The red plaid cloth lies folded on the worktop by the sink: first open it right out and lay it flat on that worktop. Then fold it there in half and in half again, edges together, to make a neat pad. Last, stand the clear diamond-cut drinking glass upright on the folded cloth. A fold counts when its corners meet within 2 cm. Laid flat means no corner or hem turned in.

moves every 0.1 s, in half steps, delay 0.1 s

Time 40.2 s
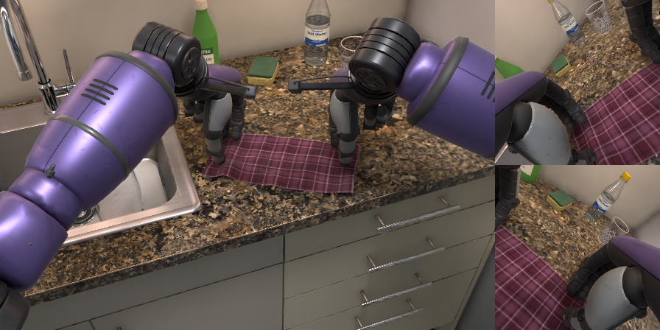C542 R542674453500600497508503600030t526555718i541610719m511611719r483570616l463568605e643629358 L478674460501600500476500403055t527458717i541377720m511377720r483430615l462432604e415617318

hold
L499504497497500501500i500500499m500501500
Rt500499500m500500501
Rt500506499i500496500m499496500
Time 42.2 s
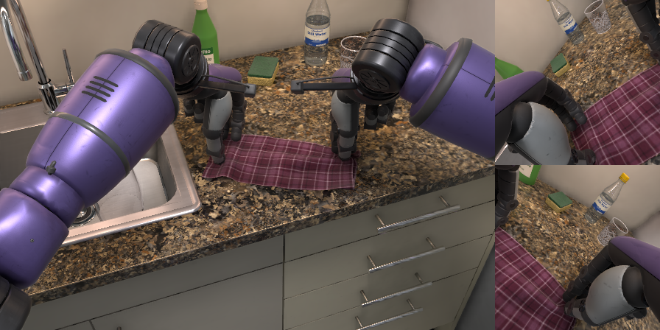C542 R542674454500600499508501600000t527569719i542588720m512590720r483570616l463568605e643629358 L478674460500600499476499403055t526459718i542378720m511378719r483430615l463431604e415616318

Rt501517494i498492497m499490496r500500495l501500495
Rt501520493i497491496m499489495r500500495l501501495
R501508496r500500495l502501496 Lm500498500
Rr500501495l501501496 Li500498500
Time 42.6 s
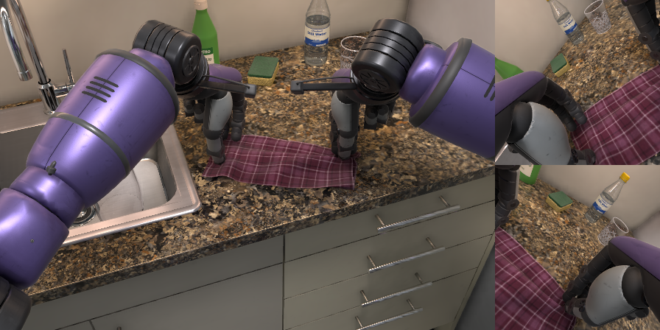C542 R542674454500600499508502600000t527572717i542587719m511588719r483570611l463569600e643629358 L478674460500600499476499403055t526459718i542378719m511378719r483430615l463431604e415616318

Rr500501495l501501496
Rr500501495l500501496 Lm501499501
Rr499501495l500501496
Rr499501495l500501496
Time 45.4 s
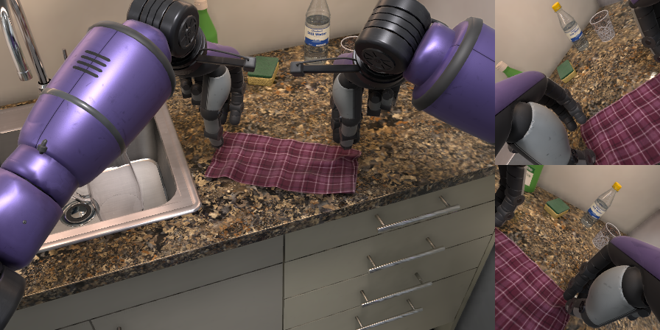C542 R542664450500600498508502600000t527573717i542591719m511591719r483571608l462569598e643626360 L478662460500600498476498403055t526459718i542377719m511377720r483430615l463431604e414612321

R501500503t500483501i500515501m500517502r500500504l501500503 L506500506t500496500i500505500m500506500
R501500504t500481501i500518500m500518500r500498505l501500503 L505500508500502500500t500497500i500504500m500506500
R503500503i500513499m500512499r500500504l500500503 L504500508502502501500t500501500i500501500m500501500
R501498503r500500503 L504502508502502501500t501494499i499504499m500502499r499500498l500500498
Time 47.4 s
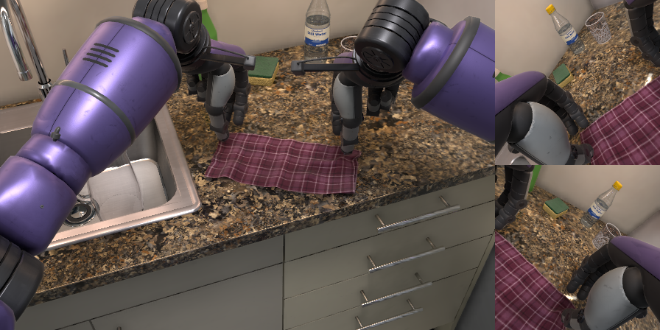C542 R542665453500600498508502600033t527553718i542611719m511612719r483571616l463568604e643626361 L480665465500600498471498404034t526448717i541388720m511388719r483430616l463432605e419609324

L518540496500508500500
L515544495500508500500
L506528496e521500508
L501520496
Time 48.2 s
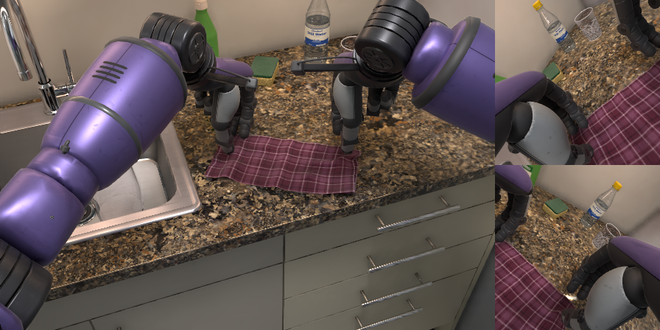C542 R542665453500600498508502600033t527553718i542611719m511612719r483571616l463568604e643626361 L482674466500600498466499406033t526448717i541389719m511388719r483430616l463432605e421612323

hold
Lt500497500i501503500m500503500
Lt500496500i500504500m500504500
Li500504500
Lt500497500i500504500m500504500
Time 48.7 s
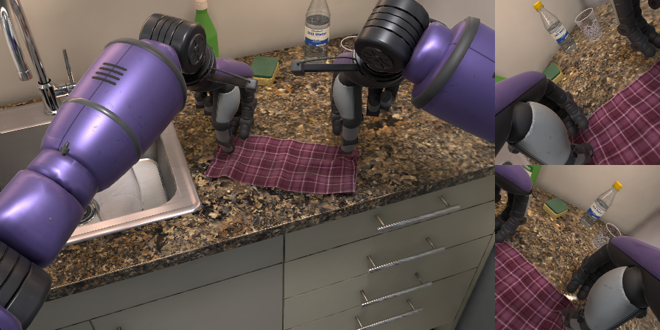C542 R542665453500600498508502600033t527553718i542611719m511612719r483571616l463568604e643626361 L483674466500600499466499406028t527446717i542392719m511391719r483430616l463432605e421613323

Lt500497500i500504500
Lt500497500m500504500
Lt500496500i500503500m500504500
Li500503501m500504501
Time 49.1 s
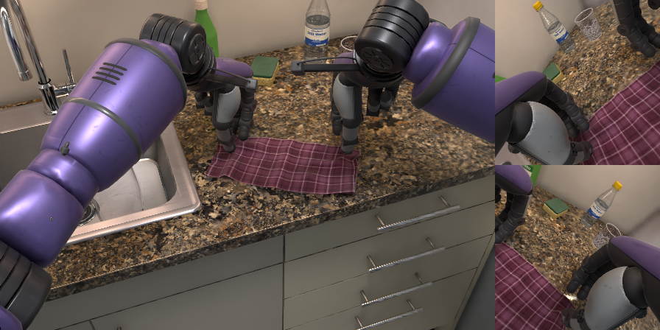C542 R542665453500600498508502600033t527553718i542611719m511612719r483571616l463568604e643626361 L483674466500600499466499406020t527442717i541397719m511395719r483430616l463432605e421613323

Lt500496500i500503500m500504500
Lt499496500i500504500m500504500
Lt499496500i500505500m500505500
Lt500495500
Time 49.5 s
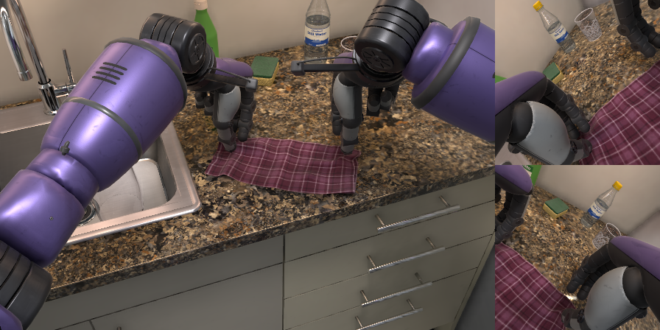C542 R542665453500600498508502600033t527553718i542611719m511612719r483571616l463568604e643626361 L483674466500600499466499406011t527438718i541401719m511400719r483430616l463432605e421612323

Lt500495500i500504500m500505500
Lt500495500i500505500m500505500
Lt500495500m500505500
Lt500494500i500505500m500505500
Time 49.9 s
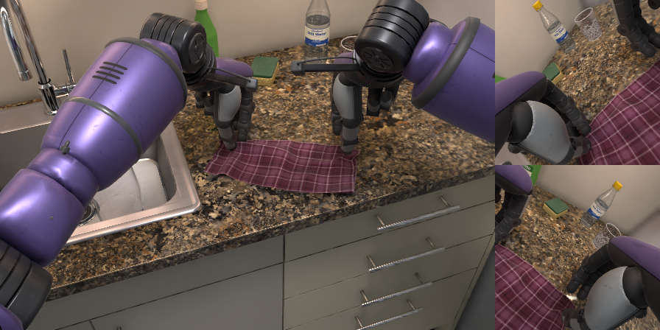C542 R542665453500600498508502600033t527553718i542611719m511612719r483571616l463568604e643626361 L483674466500600498466499406001t526434718i541407719m511406719r483430616l463432605e421612323

Lt500493499i500502500m500505500
Lt500493498i499503499m500503499r500500499l501500499
Lt501485495i498507497m499506497r500499496l501499496
Lt502478493i498510496m499509495r500500495l501499495
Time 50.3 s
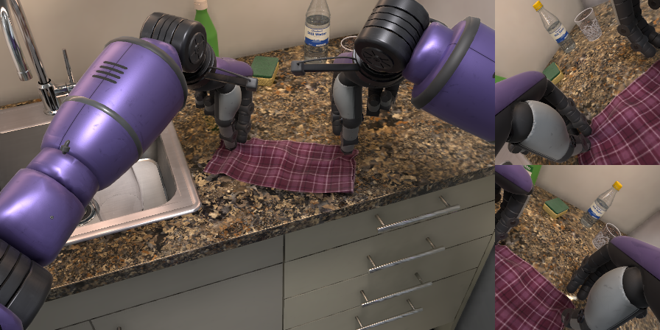C542 R542665453500600498508502600033t527553718i542611719m511612719r483571616l463568604e643626361 L483674466500600498466498406000t526432719i541409720m511409720r483430615l463431604e421612323

Lt502477492i498511496m499510495r500500495l501499496
Lr500500495l501499496
Lt502478493r500499495l501499496
Lr500499495l500499496
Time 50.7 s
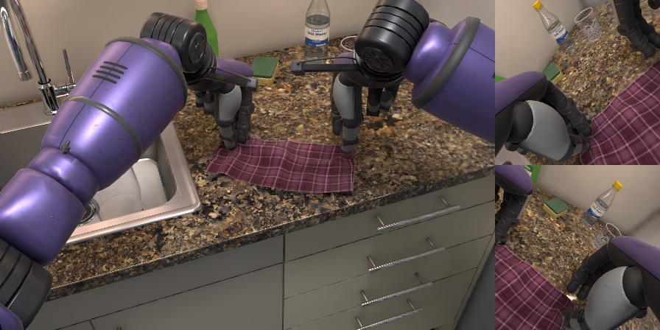C542 R542665452500600498508502600033t527553718i542611719m511612719r483571616l463568604e643626361 L483674466500600498466498406000t526432719i542410720m512410719r483430608l463430598e421612323

Lr499499495l500499496
Lr499499495l500499496
Lr499499495l500499496
Lr500498496l500499496
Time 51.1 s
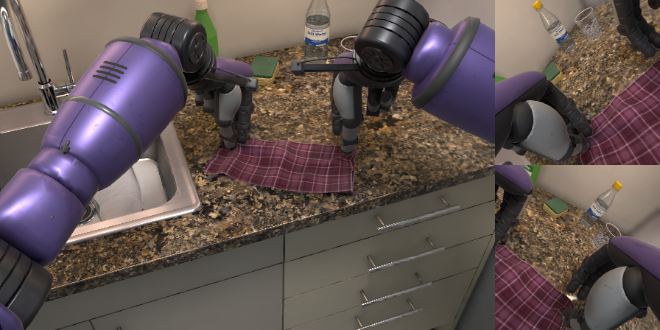C542 R542665453500600498508502600033t527553718i542611719m511612719r483571616l463568604e643626361 L482674466500600498466498406000t526432719i542410720m512410719r483429602l462428592e421612323

Ll500499497
Lr500497498
Lr499497499
hold
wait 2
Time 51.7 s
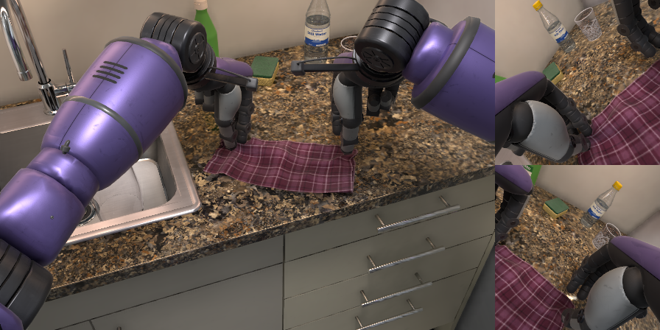C542 R542665452500600498508502600033t527553718i542611719m511612719r483571616l463568604e643626361 L482674466500600498466498406000t526432719i542410720m512410719r482425598l461427589e421612323

L498504495
L498488495
L498466493
L497444484
L495438473
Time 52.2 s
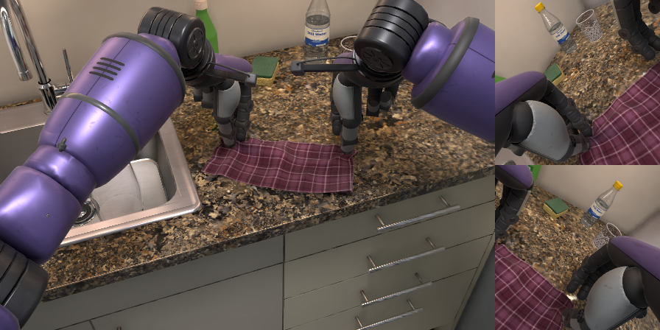C542 R542665453500600498508502600033t527553718i542611719m511612719r483571616l463568604e643626361 L482670465500600498467498406000t526432719i542410719m512410719r482425598l461427589e420612323

L496462477
L499488491
hold
hold
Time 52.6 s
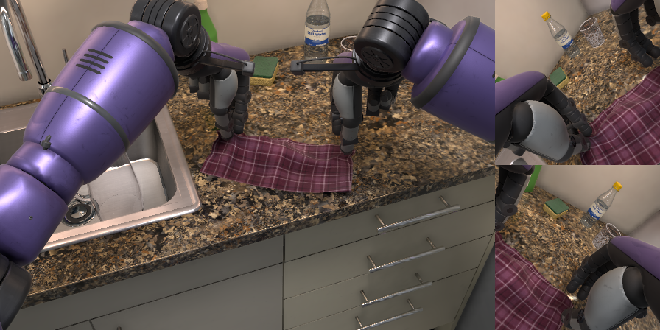C542 R542665453500600498508502600033t527553718i542611719m511612719r483571616l463568604e643626361 L481664462500600499467499406000t526432719i542410719m512410719r482425598l461427589e416611322

hold
R495490490 L490480481507498498500
R490486486 L481466470514496497500
R485482482 L473458463517498494500
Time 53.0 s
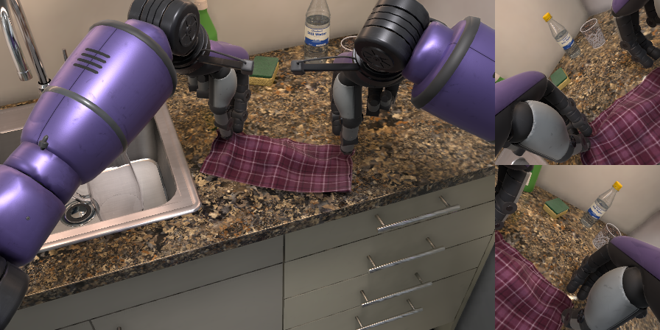C542 R542665452500600498509502600033t527553718i542611719m511612719r483571616l463568604e643626361 L480661460500600501467501405000t526432719i542410719m512410719r482425598l461427589e415611321

R483480481 L474456465515498493500
R487484483 L476458468513498494500
R488488485 L481464470510498495500
L486476480505500498500e488498493
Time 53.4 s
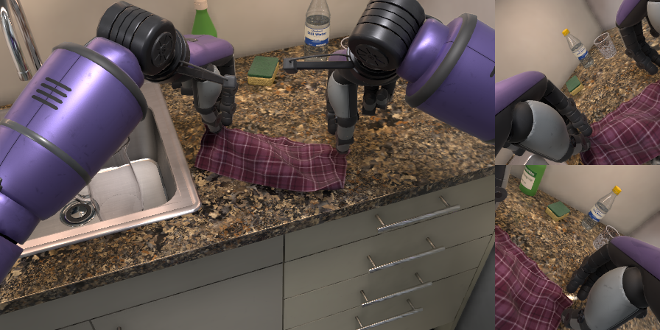C542 R539661449500600498509502600033t527553718i542611719m511612719r483571616l463568604e641625361 L475652454505599515470516406000t526431719i542410719m512410719r482425598l461427589e403617310

R496494494 Le503490510
hold
hold
hold
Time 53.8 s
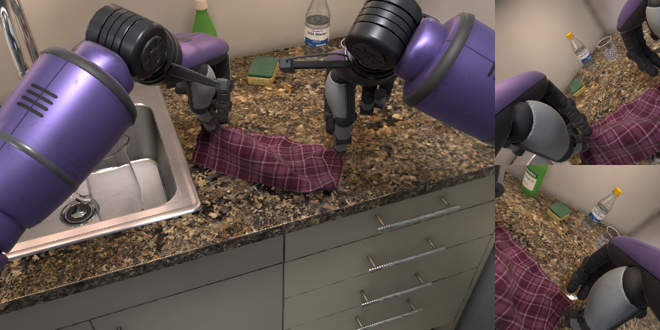C542 R538661448500600498509502600033t527553718i542611719m511612719r483571616l463568604e640625361 L474651453505598517470517406000t526431719i542410719m512410719r482425598l461427589e399618307

hold
R499494496 L499496496
hold
hold
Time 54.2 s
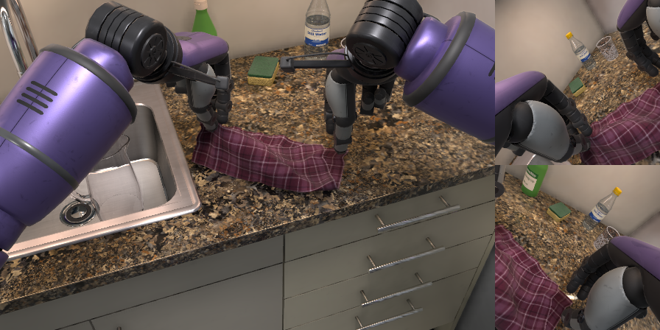C542 R538660448500600498508502600033t527553718i542611719m511612719r483571616l463568604e640625361 L474650453505599516470517406000t526431719i542410719m512410719r482425598l461427589e399617307

hold
hold
R475516504500488500500
R447534511500478500500
R436546513500474500500e464490506
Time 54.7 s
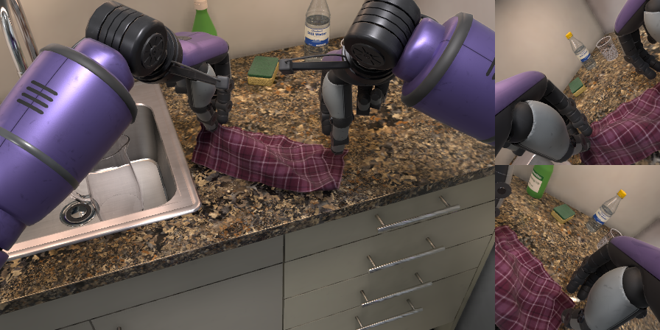C542 R535663449500600497503503600033t527553718i542611719m511612719r483571616l463568604e639625361 L474650453505599516470517406000t526431719i542410719m512410719r482425598l461427589e399617307

R442542513502474501500
R464534506503484503500
R487526500505494504500
R499522497
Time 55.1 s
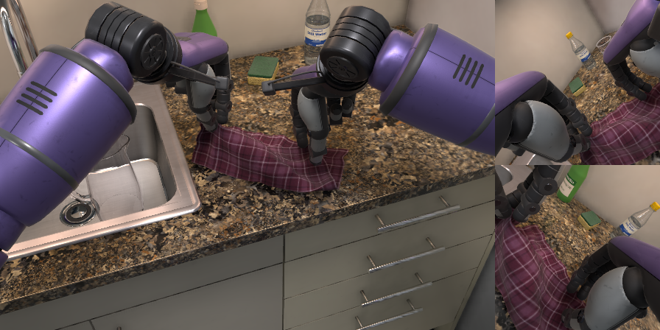C542 R525671451503600496488505599033t527553718i542611719m511612719r483571616l463568604e633623362 L474650453505599516470517406000t526431719i542410719m512410719r482425598l461427589e399617307

R501522496
R501516498
R501508496501500503500
Ri500502501
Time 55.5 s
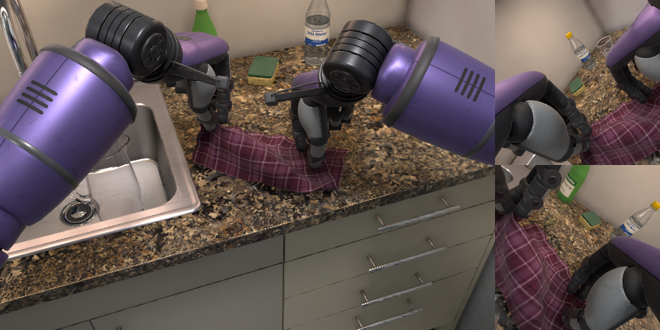C542 R524674452501600498488502599032t527552718i541610719m511612719r483571616l463568604e635626360 L474650453505599516470517406000t526431719i542410719m512410719r482425598l461427589e399617307

Rm501500501
Rt500505500i500499501m501497501
Rt500506500i500497501m500496501
Rt500506500i500496501m500495500
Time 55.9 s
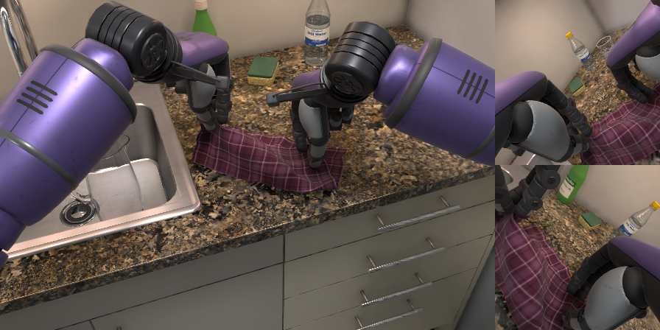C542 R524674452500600499488501599028t527555718i541609719m511610719r483571616l463568604e635627360 L474650453505599516470517406000t526431719i542410719m512410719r482425598l461427589e399617307

Rt500506500i500495500m500494500
Rt500505500i500494500m500494500
Rt500505500i500494500m500494500
Rt500506500i500494500m500494500
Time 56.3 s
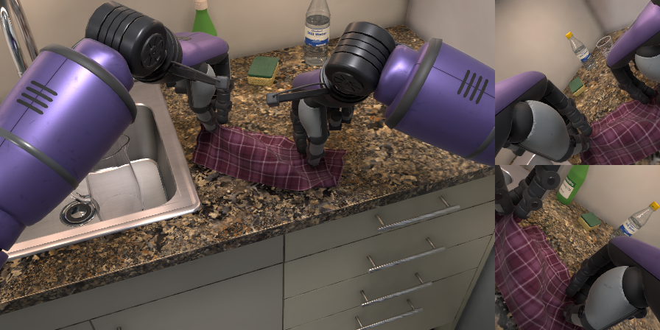C542 R524674452500600499488501599014t527562718i541602720m511602720r483571616l463568604e635627360 L474650453505599516470517406000t526431719i542410719m512410719r482425598l461427589e399617307

Rt500506500i500494500m500494500
Rt499506500i500494500m500494500
Rt499507499i500494499m500494499
Rt500507499i500499499m500494499
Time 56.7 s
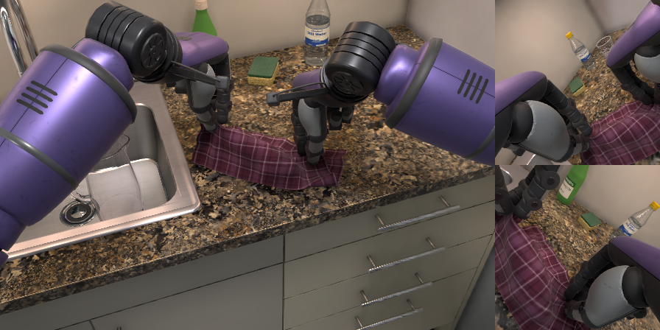C542 R524674452500600499488501599002t526567719i541595720m511595720r483571616l463568604e635627360 L474650453505599516470517406000t526431719i542410719m512410719r482425598l461427589e399617307

Rt500503499m500494500
hold
Rt501507498i500497500m499498499r500500499
Rt501514496i499494499m499497497r500500495l500501496
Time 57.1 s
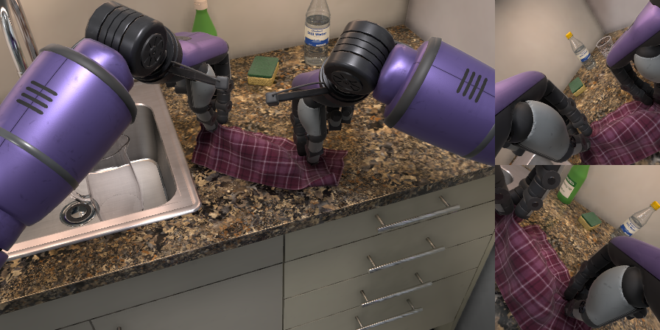C542 R524674452500600499488501599000t526568718i541595719m511590720r483571616l463568604e635626360 L474650453505599516470517406000t526431719i542410719m512410719r482425598l461427589e399617307

Rt502520493i498491497m499494495l501501495
Rt502519494i498492497m499493497r500500495l501501496
Rr500500495l501501496
Rm500495498r499501495l501501496
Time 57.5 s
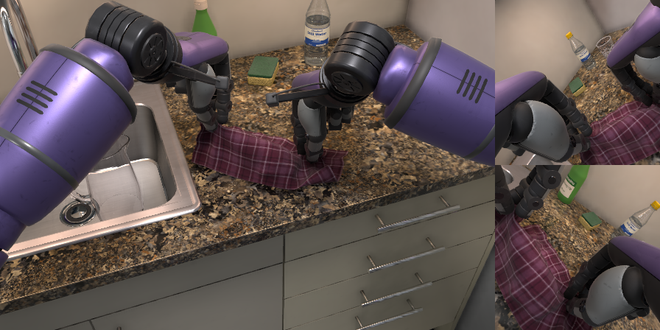C542 R524674451500600499488501599000t526574717i541594719m510588718r483571610l463569599e635627360 L474650453505599516470517406000t526431719i542410719m512410719r482425598l461427589e399617307

Ri498491497m500495497r499501495l501501496
Rr500501495l500501496
Rr500501495l500501496
Rm500494497r500501495l500501496
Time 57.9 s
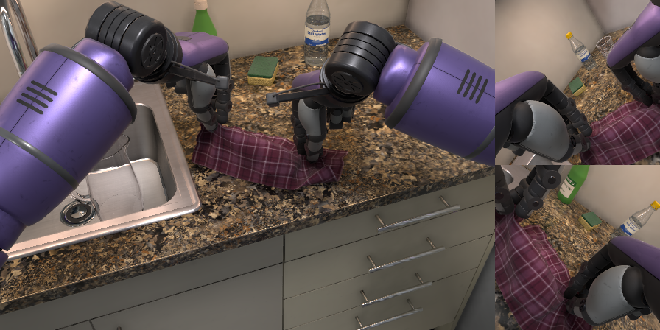C542 R524674451500600499488501599000t526574717i542594720m511588718r483571603l463571593e635627360 L474650453505599516470517406000t526431719i542410719m512410719r482425598l461427589e399617307

Rr499502496l500501497
Rl500502498
Rr499503498
hold
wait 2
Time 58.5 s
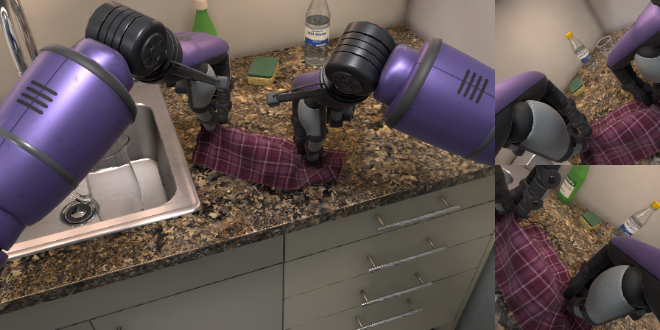C542 R524674451500600499488501599000t526574717i542594720m511588718r482575598l461574589e635627360 L474650453505599516470517406000t526431719i542410719m512410719r482425598l461427589e399617307

Rr500501499
R501504498
R501490498
R503472497
R504456495503502499500
R508450490504504499500
R516448480509506499500
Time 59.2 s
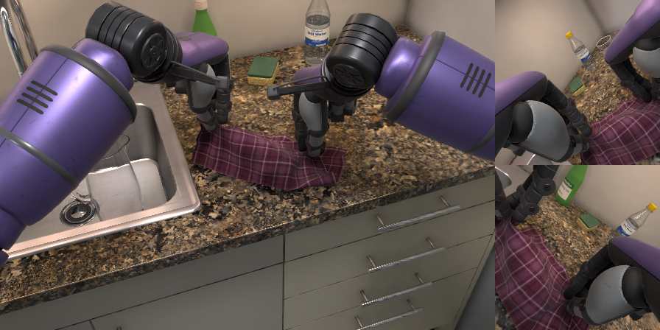C542 R525670451500600499488501599000t526574717i542594720m511589718r483575598l461574589e636626361 L474650453505599516470517406000t526431719i542410719m512410719r482425598l461427589e399617307

R522448474513508500500e513496505
R516466480
R505488491501502498500t502517494
hold
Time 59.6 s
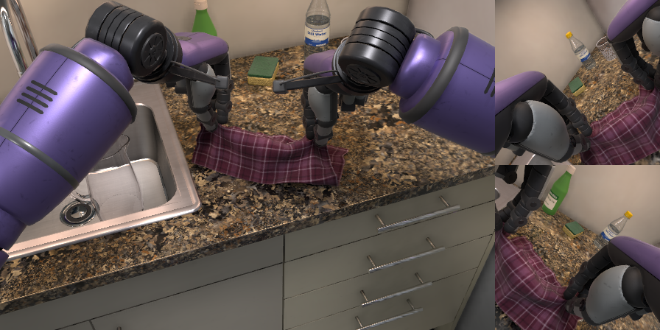C542 R528660448498600508493492599000t526574717i542594720m511589718r483575598l461574589e640626361 L474650453505599516470517406000t526431719i542410719m512410719r482425598l461427589e399617308

hold
hold
hold
R503498499
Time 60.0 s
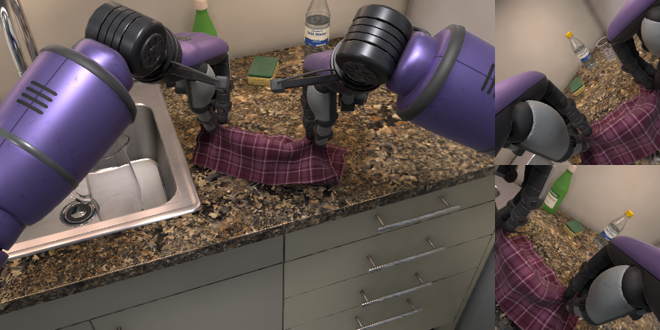C542 R528660448500600506493494600000t526574717i542594720m511589718r483575598l461574589e639625361 L474650453505599516470517406000t526431719i542410719m512410719r482425598l461427589e399617308

hold
R503498499
hold
hold
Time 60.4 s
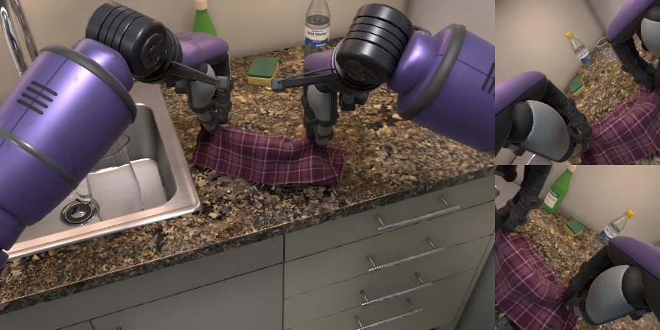C542 R528660448500600506493494600000t526574717i542594720m511589718r483575598l461574589e639625361 L474650453505599516470517406000t526431719i542410719m512410719r482425598l461427589e399617307

hold
hold
Re478512490
Re462532476
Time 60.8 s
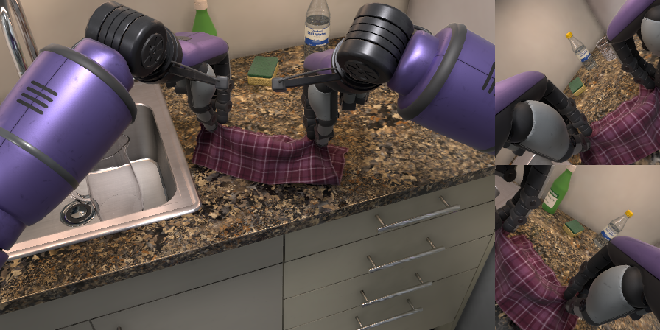C542 R528660448500600506493494600000t526574717i542594720m511589718r483575598l461574589e639625361 L474650453505599516470517406000t526431719i542410719m512410719r482425598l461427589e399617307

Re453542466
Re448544462
Re444540460
Re442538460
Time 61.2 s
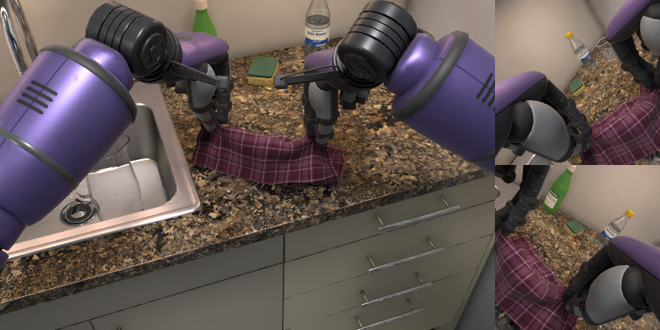C542 R528660448499600505493495600000t526574717i542594720m511589718r483575598l461574589e633634354 L474650453505599516470517406000t526431719i542410719m512410719r482425598l461427589e399617308

Re440534459
Re439532458
Re437528458
Re436524460
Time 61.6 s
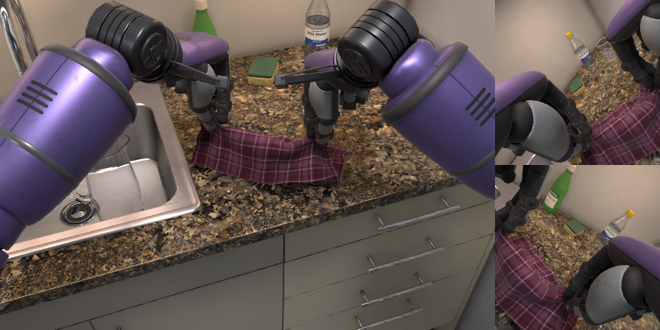C542 R528660448499600505493495600000t526574717i542594720m511589718r483575598l461574589e622642345 L474650453505599516470517406000t526431719i542410719m512410719r482425598l461427589e399617308

Re436518460
R499500496e452510474
Re476500491
hold
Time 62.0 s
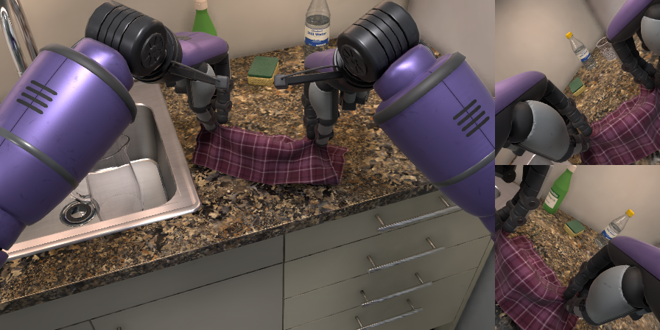C542 R528660448499600505493495600000t526574717i542594720m511589718r483575598l461574589e611648336 L474650453505599516470517406000t526431719i542410719m512410719r482425598l461427589e399617308

hold
hold
R512472483504492499500e537488526 L506480466503490499500
R524448470509484499500e582480545 L515462435504480501500
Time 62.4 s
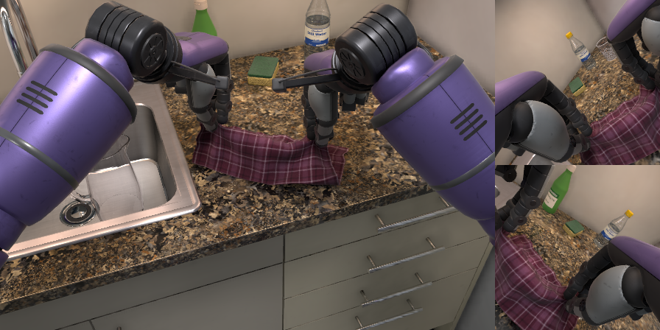C542 R528660447500600506493494600000t526574717i542594720m511589718r483575598l461574589e610648336 L474650452505599516471517406000t526431719i542410719m512410719r482425598l461427589e399617307

R533432463510482502500e601470556 L521450418506476502500
R530434460508480503500e598462557 L525452420503478503500
R528440465504480501500e596454556 L519462426499478504500
R526442469502480501500e579458546 L518464428496478505500
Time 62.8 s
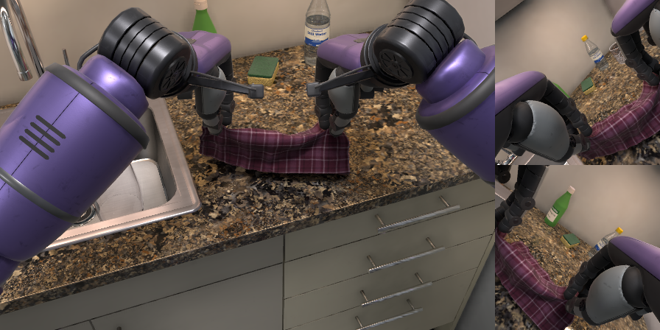C542 R534647440498599517479483596000t526574717i542594720m511589718r483575598l461574589e631645344 L477640436502597523488523403000t526431719i542410719m512410719r482425598l461427589e396622301

R529438466502480501500e556470529 L519456424494478504500
R531436462502480501500 L522454421494478504500
R528436463504480501500 L520456422496478505500
R526440463504482501500 L519460426496480505500
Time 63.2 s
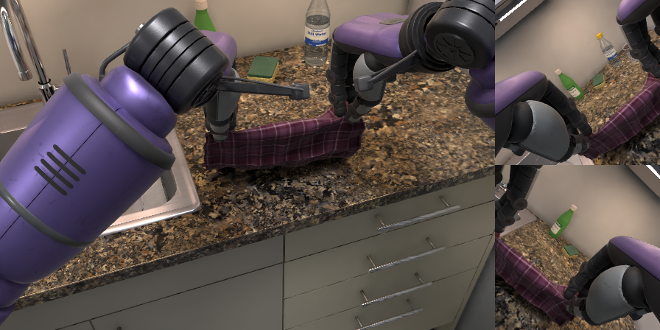C542 R540634434496598522466478592000t526574717i542594720m511589718r483575598l461574589e646640349 L480631421498597525506525403000t526431719i542410719m511410719r482425598l461427589e398625300

R527444456504486501500 L522458429496484505500
R528446446504492501500 L522452429497490508500
R526448439506496500500 L521450431499496508500e516480531
R524450434506498500500 L521452431502500507500e510480525
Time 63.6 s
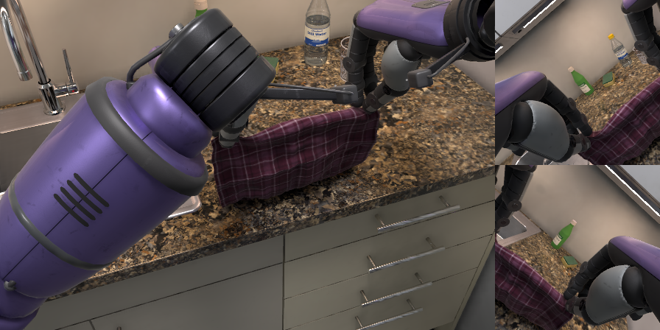C542 R545623424492596526459472587000t527575717i541592719m511589718r483575598l461574589e654639348 L484622406494596528516529406000t526431719i542410719m511410719r482425598l461427589e403626303

R520450433504500499500i498493497 L523452432502500505500e513484524
R520456435504500499500 L524456434502500505500
R514486445503500499500t500513496i499494498m499495498 L519486447
R510524461501500498500t501514495r499500500l501499500 L514522462499502504500
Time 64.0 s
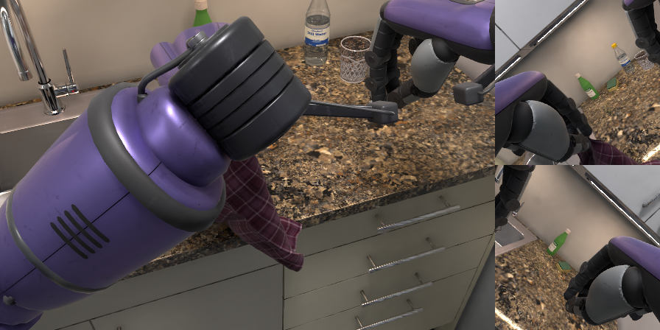C542 R549613411489594533459466585000t527575717i541592719m511589718r483575598l461574589e657639347 L488613393491594534515535408000t526431719i542410719m511410719r482425598l461427589e405624306

R505552481e528522470 L507552481
R501558492t500509497i499496498m500497498r500501499l500500499e528520470 L503558492
R501538496t500503498i499499499m500499499r500502496l499501497 L503538497
Rt500500499i500501500m500501500r500501499l500500499
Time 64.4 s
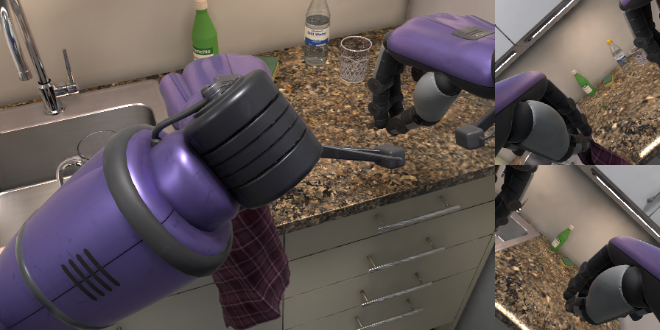C542 R550624408491594533459466585000t527575717i542592719m511590718r482575597l461574589e662644341 L489623389490594533514534407000t526431719i542410719m511410719r482425598l461427589e404628301

Rr500499504l501498504 L501498496498500499500
Ri500499500r501498507l502497506
R499498497r501498506l502498506
Rr500498504
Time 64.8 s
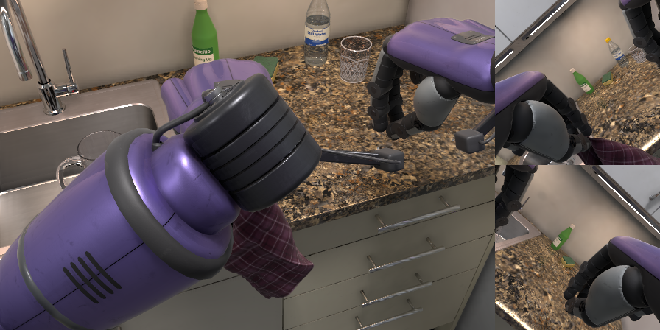C542 R550624408490594533459466585000t527574717i542593719m511590718r483574602l461571592e663645340 L489624389490594533515534407000t526431719i542410719m511410719r482425598l461427589e404629300

R499500497
R496500499r500500502l500500501 L503498499
Rr500500501
R499498497
